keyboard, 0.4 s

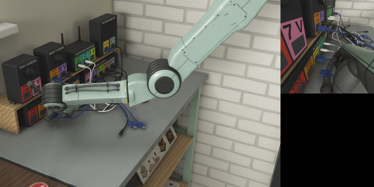R -310 688 1124, -45 85 28, 52 0 85, 6, tips 21 38 129, 24 72 132, 8 54 75, -14 52 67. Base. Camera 707, 1 46 89, 100 -2 0

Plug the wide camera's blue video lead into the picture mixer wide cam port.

> a11 r1 w5 q3 l1 x6
